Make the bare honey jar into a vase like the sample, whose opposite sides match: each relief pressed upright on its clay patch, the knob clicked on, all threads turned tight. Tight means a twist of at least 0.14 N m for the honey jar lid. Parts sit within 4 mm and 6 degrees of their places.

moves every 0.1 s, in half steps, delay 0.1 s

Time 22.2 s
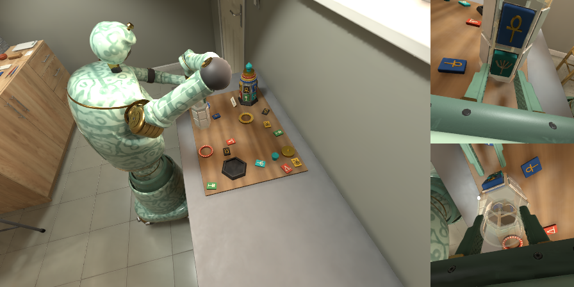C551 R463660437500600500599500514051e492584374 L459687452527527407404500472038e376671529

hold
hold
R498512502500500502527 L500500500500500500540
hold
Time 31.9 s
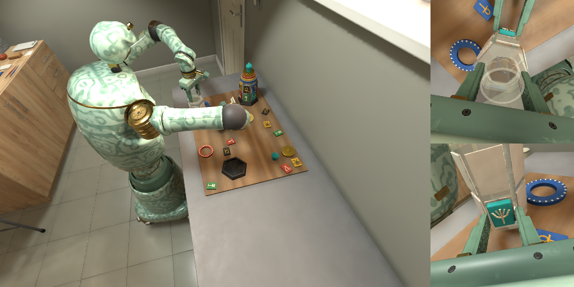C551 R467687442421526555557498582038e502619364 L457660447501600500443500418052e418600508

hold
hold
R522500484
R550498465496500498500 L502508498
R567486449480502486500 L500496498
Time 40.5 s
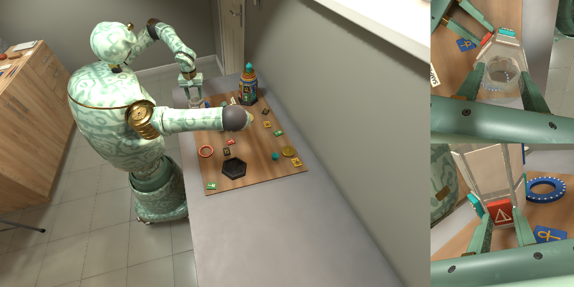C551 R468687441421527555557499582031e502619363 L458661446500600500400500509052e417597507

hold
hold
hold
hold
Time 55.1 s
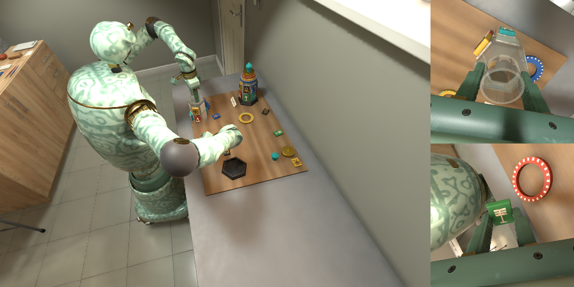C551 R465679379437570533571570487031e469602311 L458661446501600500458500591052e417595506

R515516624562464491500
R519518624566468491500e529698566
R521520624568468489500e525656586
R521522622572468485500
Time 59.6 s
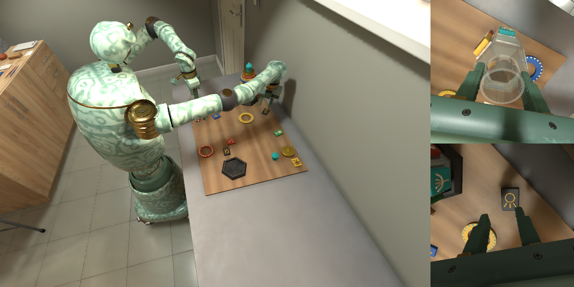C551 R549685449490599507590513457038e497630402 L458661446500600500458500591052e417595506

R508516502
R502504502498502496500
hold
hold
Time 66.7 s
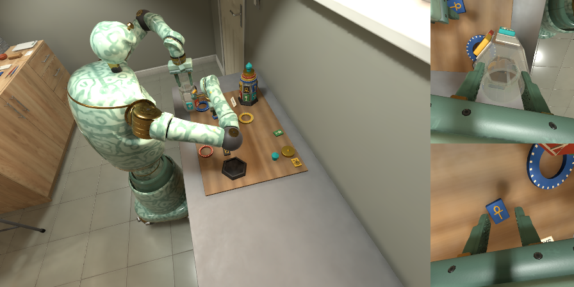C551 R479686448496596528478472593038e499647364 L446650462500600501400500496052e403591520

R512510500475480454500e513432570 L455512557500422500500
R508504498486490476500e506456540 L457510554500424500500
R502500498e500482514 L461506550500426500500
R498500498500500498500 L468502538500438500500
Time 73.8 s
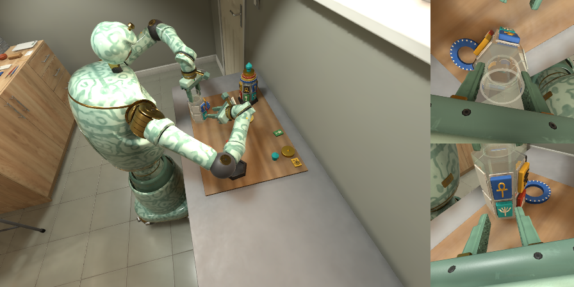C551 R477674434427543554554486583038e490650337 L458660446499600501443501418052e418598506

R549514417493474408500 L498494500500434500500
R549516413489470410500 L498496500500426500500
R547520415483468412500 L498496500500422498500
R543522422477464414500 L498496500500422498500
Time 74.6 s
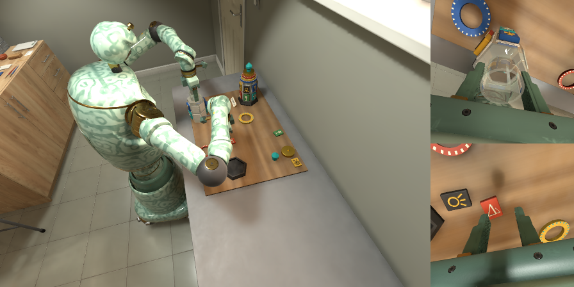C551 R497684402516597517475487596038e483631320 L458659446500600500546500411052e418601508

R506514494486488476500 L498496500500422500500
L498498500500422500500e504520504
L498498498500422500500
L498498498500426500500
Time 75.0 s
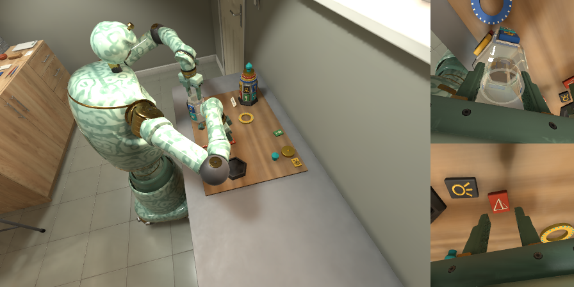C551 R499687401529595510467500594038e485633322 L458659447500600500583500445052e419604508

L498496498500438500500
R498500500 L498496500500456500500
L498500500500476500500
L498506500
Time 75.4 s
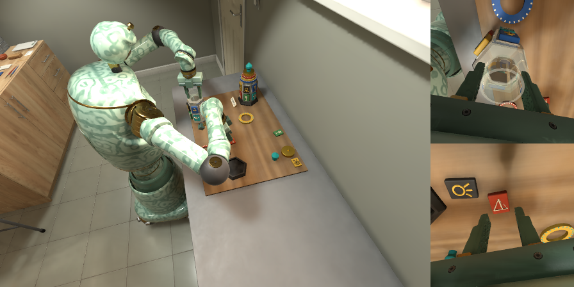C551 R499687401529595510467500594038e485633323 L457659446500600499599500486052e419606509

L498512500
L498512500
L498510500
L500510498
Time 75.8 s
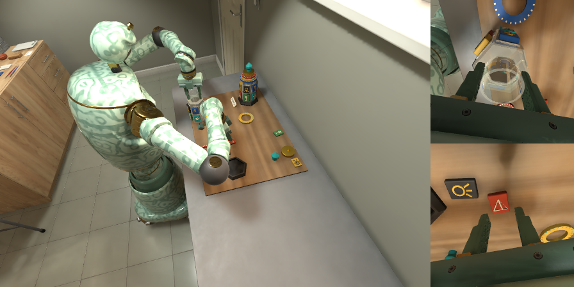C551 R498687401529595510467500594038e485633323 L457661447500600499600500490052e419608509

hold
hold
R508522498500504498507
R516544498500508496500
R514544498
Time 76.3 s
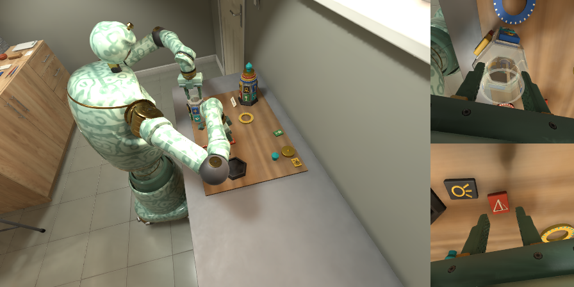C551 R499689401530595510468500595045e485634323 L457661447500600499600500490052e419608509

R506528500
R502514500
hold
hold
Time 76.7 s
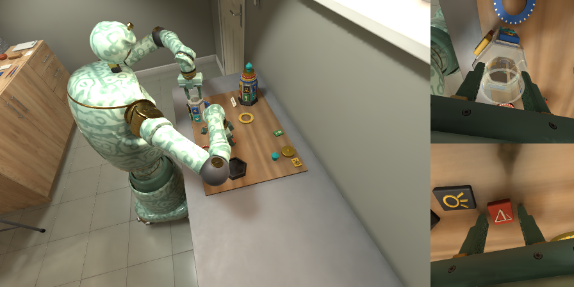C551 R501696401531595509470501595045e485636323 L457661446500600499600500490052e419608509

hold
hold
hold
R502498500
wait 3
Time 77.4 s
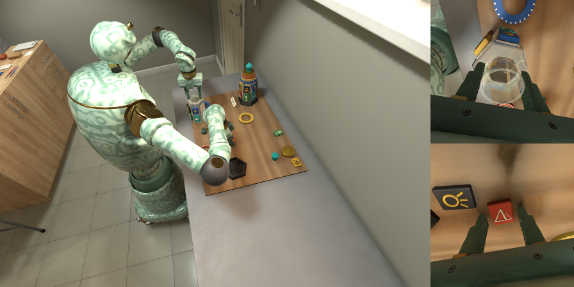C551 R501696401531595509470501595045e485636323 L457661446500600499600500490052e419608509

R500500500500500500460
R500500500500500500460
R500500500500500500467
hold
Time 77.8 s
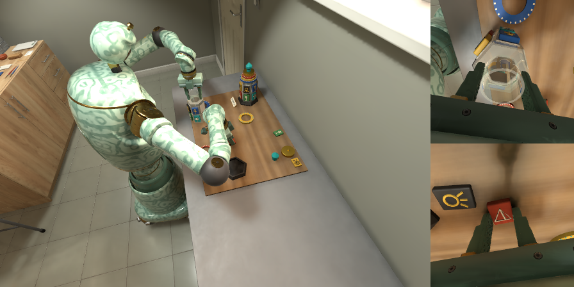C551 R501696401531595509470501595031e485636323 L457661446500600499600500490052e420608509

R500486500
R500462500
R496452506508508512500
R488458512518520536500
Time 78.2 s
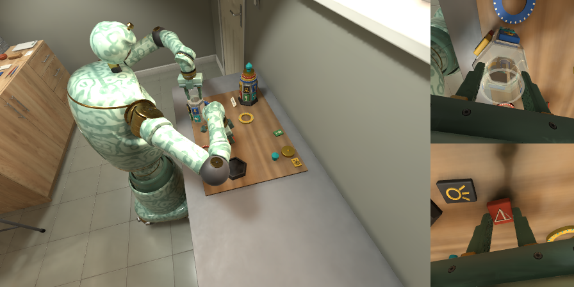C551 R501691401530595510470500596031e485635323 L457661446500600499600500490052e420608509

R480472528529528560500
R471482546533534574500
R461492564529538580500
R453502575523538584500
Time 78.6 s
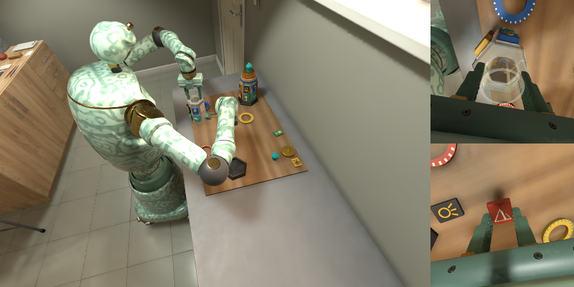C551 R496685408492596527498473596031e484633322 L457661446500600499600500490052e420608509

R449510583519534586500
R445514585515532588500e519558550
R443514581511528588500
R441510577505524590500
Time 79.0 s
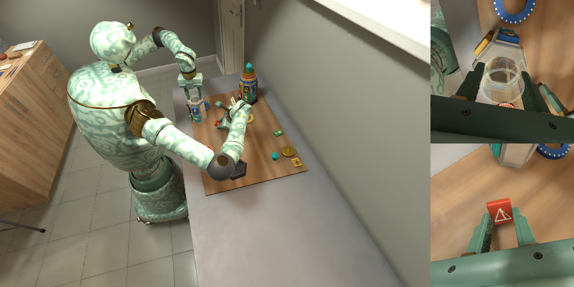C551 R487687423451576543534471590031e489643331 L457661446500600499600500490052e420608509

R447506561503518582500
R458500542501512566500
R472496522500506542500
R488498508500502518500
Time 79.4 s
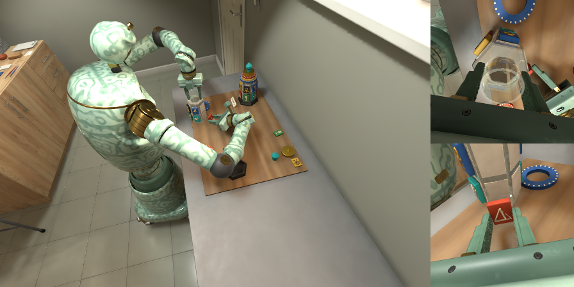C551 R475688436423534554556498583031e488657341 L457661446500600499600500490052e420608509

R498500502
R500500500
hold
R492500504500502502500
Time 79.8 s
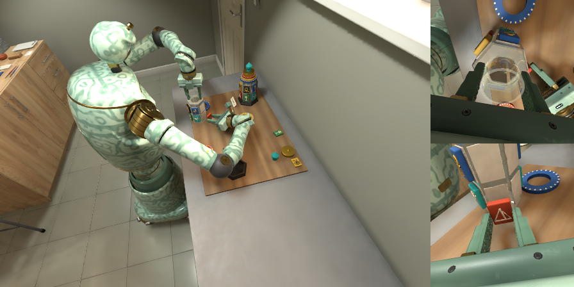C551 R474688437422531554557500582031e488659342 L457661446500600499600500490052e420608509

R476502512504506506500
R466500516506506508500
R470498516
R478500514
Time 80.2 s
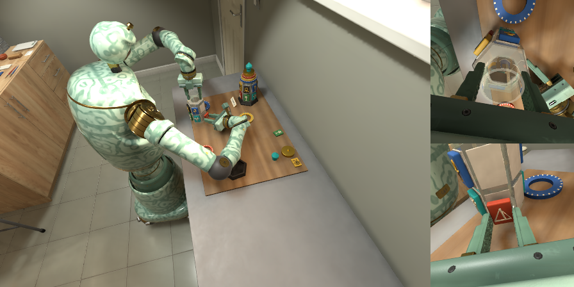C551 R470688439422527557559500581031e486661341 L457661446500600499600500490052e420608509

R482500514
R486500510
hold
R488500508
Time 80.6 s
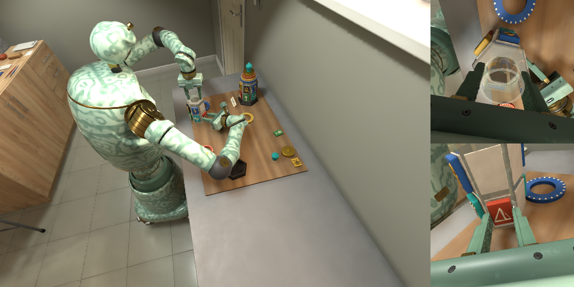C551 R468688441422527557559500581031e486662342 L457661446500600499599500490052e419608509

hold
hold
R488500508500500500510
R488500508500500500507
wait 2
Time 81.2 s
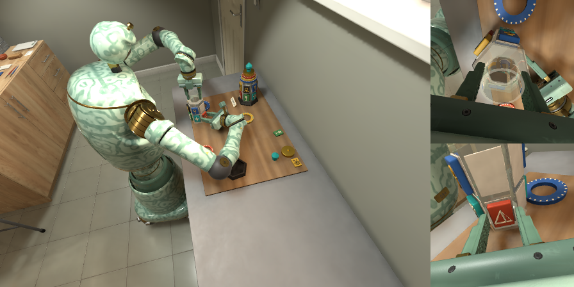C551 R467688441422527557559500581040e486662342 L457661446500600499599500490052e419608509

hold
hold
R522502484
R546504467496502502500 L502508500
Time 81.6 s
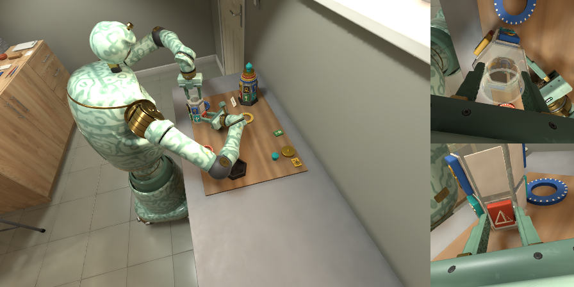C551 R467688441422527557559500581038e486662342 L457661446500600499599500490052e419608509

R550504463470512510500 L502496500
R538502468442524521500 L502486500500504500500
R530498466422534527500 L500484500500528500500
R528494458412542531500 L498488498500554500500
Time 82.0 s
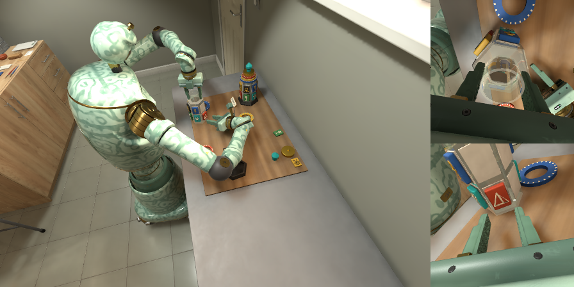C551 R474688436424531557563514576038e487657338 L457661446500600499599500490052e419607509

R527492450412550533500 L498494498502572500500
R529490446414554533500 L500496500502582500500
R527486442416558533500 L498496498500586500500
R523484438420562531500 L500496498500584500500
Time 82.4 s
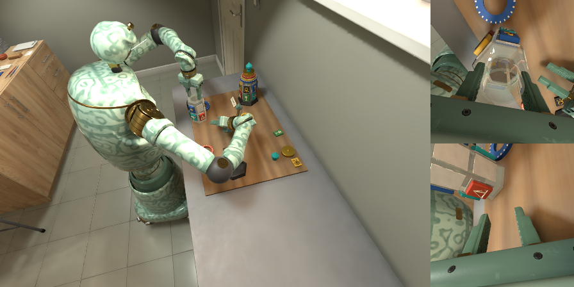C551 R482687425434551555570568520038e487646330 L457659446499600500583501444052e419604508

R521484436424568529500 L498496500500568500500
R519484434426572529500 L498496500500550500500
R517486434430576529500 L498500500500526500500
R517486436434580527500 L498506500
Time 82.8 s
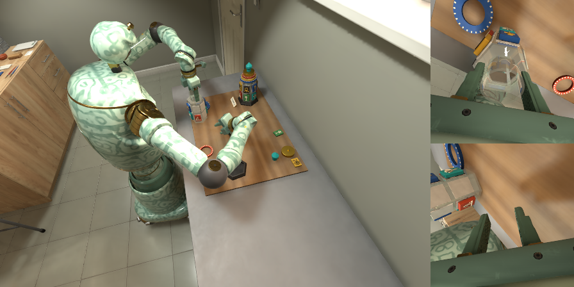C551 R486684411447568551545573449038e482634320 L457659446500600500546500411052e419601507

R517488438440584525500 L498510500
R515490442442586523500 L498512500500500500500
R513496446448588521500
R513500450452592521500 L500510500
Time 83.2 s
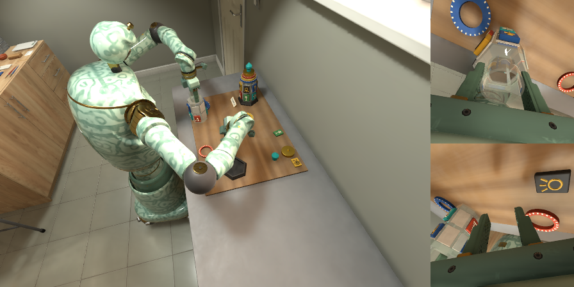C551 R490681400461580546497549413038e475624312 L457661446500600500542500409052e419602508

R511504456458596518500
R510508462462598516500e472476484
R510516470466600514500e476486484
R508522478472598512500
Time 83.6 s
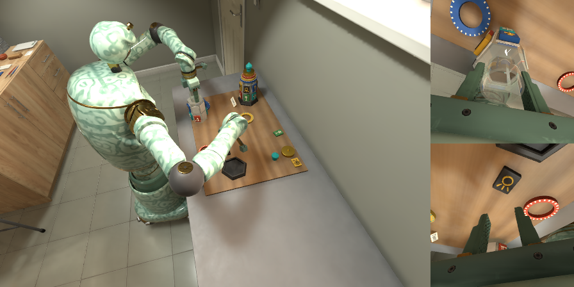C551 R492682390478589539434516426038e468616307 L457661446500600500542500409052e419602508

R506522488480582508500
R504518496488560504500
R502510500494534502500
R500504500
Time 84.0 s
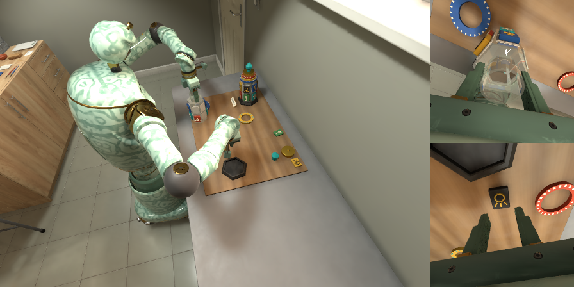C551 R494686386496595531401501483038e466615306 L457661446500600500542500409052e419602508

hold
hold
R500524502500498500507
R500546504
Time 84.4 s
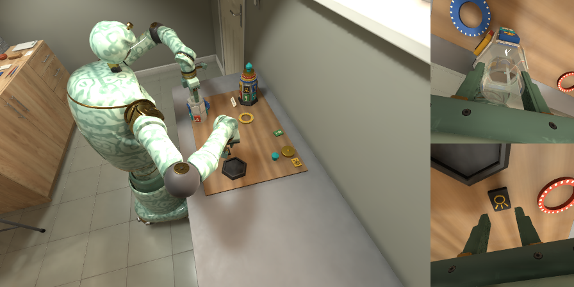C551 R494687386497595531401500489038e466615306 L457661446500600500542500409052e419602508

R500546504
R500530504
R500514502
hold
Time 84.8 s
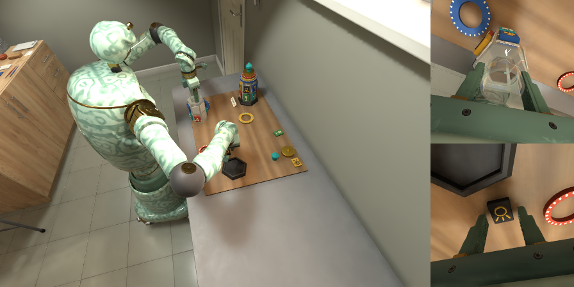C551 R494695386496595531401500488045e469618307 L457661446500600500542500409052e419602508

hold
hold
R500500500502500500460
R500500500502500500460
R500500498500500502461
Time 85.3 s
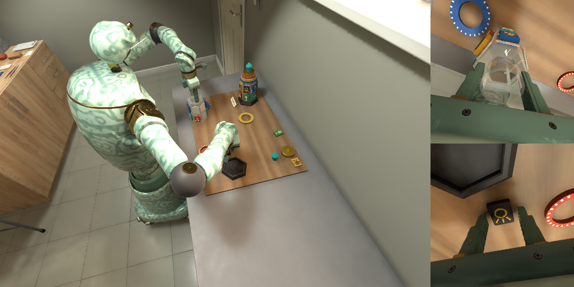C551 R494696387497595531401501488039e469618307 L457661446500600500542500409052e419602508

hold
R500486500
R500462500
R500450502504482498500
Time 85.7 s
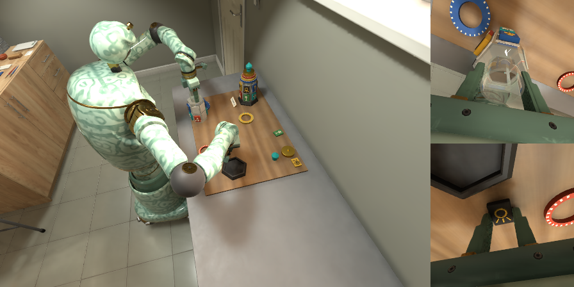C551 R494695387496595531401500488031e469618307 L457661446500600500542500409052e419602508

R498458506510450496500
R496466512516422492500
R494470520522406490500
R492470528530400488500
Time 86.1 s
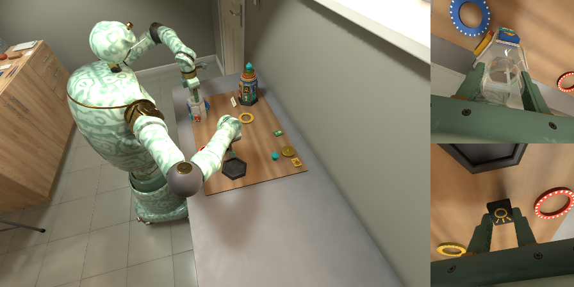C551 R494686388488593534410505457031e468616307 L457661446500600500542500409052e419602508

R490474536536400486500
R488476542540402484500
R489480548544406481500
R489482552550408479500
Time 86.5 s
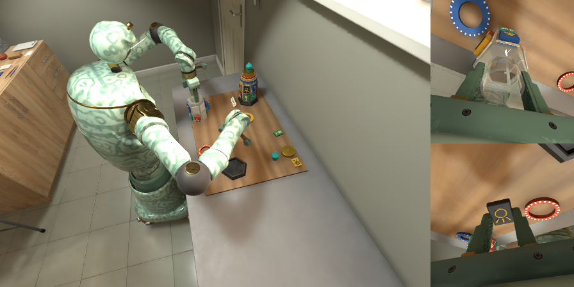C551 R492681394472587540453524415031e473621310 L457661446500600500542500409052e419602508

R487486556554410479500
R485488560558414477500
R483490562562418475500
R481490562566420475500e532538542
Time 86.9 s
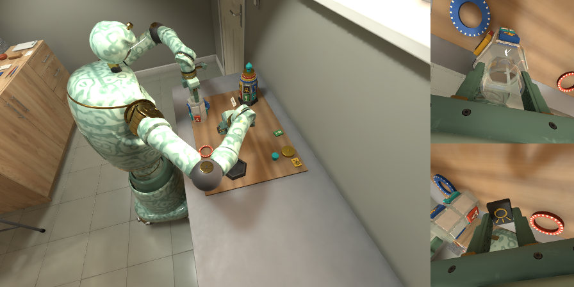C551 R489677407453575546524561425031e480631317 L457661446500600500542500409052e419602508

R481492562570424473500
R481492562574428473500
R477494558578434473500
R475494556582438471500
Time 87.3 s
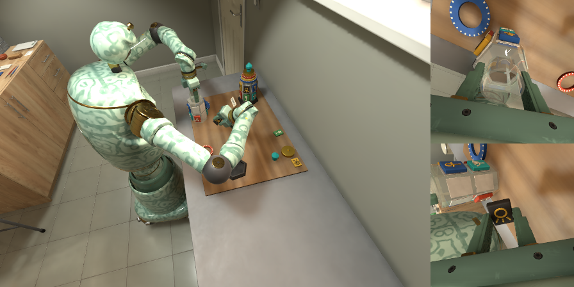C551 R485675418441563550562575477031e487639327 L457661446500600500542500409052e419602508

R473496552584442469500
R471496548586446469500
R470494542590450469500
R472494532582460473500 L498508500
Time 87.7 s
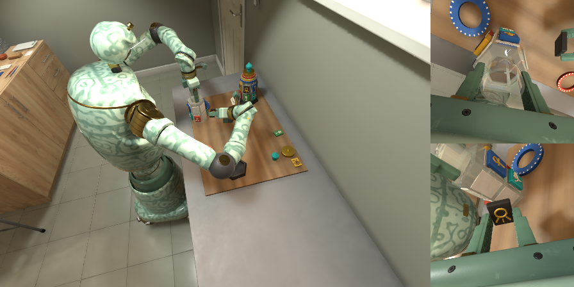C551 R480674430429547553570552548031e490648336 L458661446500600500542500409052e419602508

R476496522564472479500
R484496512542482486500
R492498506520492494500
hold
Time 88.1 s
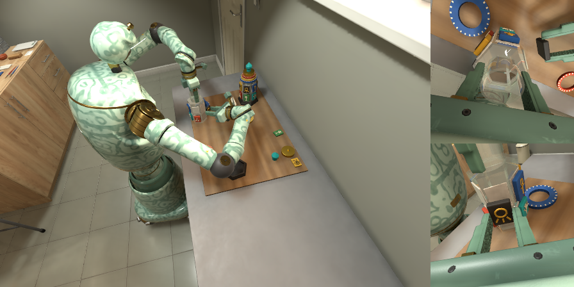C551 R474674436422532554558505581031e489655340 L458661446500600500542500409052e419602508

hold
hold
R486500506502500502500
R474498514504502504500
